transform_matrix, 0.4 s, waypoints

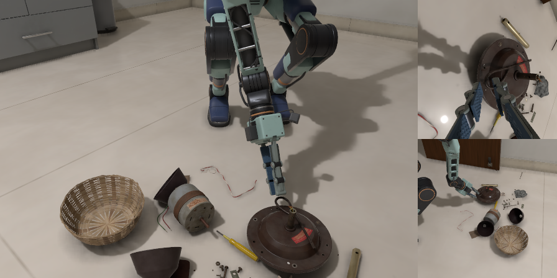R 514 -35 96, 59 13 -80, 78 17 61, 22. Camera 1139 -259 636, -85 7 -53, 8 100 0
matrix: -0.213 0.778 0.591 0.514 0.977 0.166 0.133 -0.035 0.005 0.606 -0.796 0.096; gripper: 0.022

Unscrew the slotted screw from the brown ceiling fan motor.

matrix: -0.239 0.767 0.596 0.515 0.971 0.190 0.144 -0.035 -0.002 0.613 -0.790 0.085
